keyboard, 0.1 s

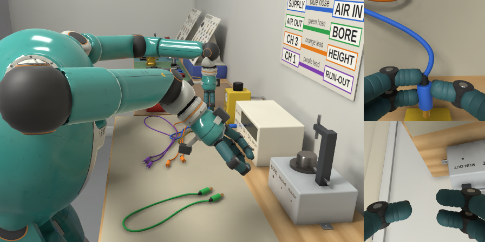R 143 344 690, 73 67 -13, 14 3 99, 23, tips 0 -21 129, 12 19 130, -12 19 130. L 109 466 1414, 0 100 -2, -4 2 100, 7, tips 0 14 129, 12 -10 130, -12 -11 130. Base. Camera 512, 1 34 94, 100 -2 0

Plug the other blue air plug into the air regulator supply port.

L> d6 f2 w1 x7
